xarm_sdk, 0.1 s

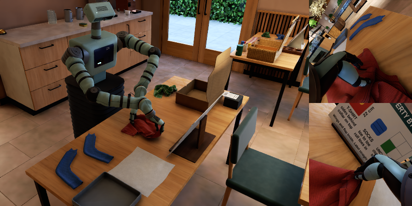R 652 -132 67, 0 0 -100, 98 18 0, 0, tips 11 34 105, 19 42 105, 3 43 106. L 428 -96 41, 0 0 -100, -32 95 0, 42, tips 13 -12 104, 18 -66 105, 3 -66 105. Base. Camera 1300 -1157 968, -48 72 -50, 82 57 2
right.set_servo_cartesian([652.4, -132.2, 66.6, 179.8, 0.2, 100.5])
right.set_gripper_position(0)
right.move_thumb(11.0, 34.0, 105.5)
right.move_index(18.5, 41.6, 105.4)
right.move_middle(3.5, 43.1, 106.0)
left.set_servo_cartesian([427.6, -96.0, 41.0, 179.8, -0.2, -161.3])
left.set_gripper_position(438)
left.move_thumb(13.0, -12.2, 104.3)
left.move_index(17.8, -66.3, 105.4)
left.move_middle(3.2, -66.4, 105.5)
base.move(0.0, 0.0, 0.0)

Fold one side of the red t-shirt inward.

right.set_servo_cartesian([652.4, -132.3, 66.6, 179.8, 0.2, 100.5])
right.set_gripper_position(4)
right.move_thumb(18.0, 73.1, 82.9)
right.move_index(14.4, 16.1, 90.5)
right.move_middle(4.3, 29.9, 98.3)
left.set_servo_cartesian([428.3, -95.5, 27.5, 179.9, 0.0, -161.2])
left.set_gripper_position(439)
left.move_thumb(12.9, -11.8, 104.2)
left.move_index(17.9, -66.9, 105.3)
left.move_middle(3.2, -66.3, 105.4)
base.move(0.0, -0.1, 0.0)
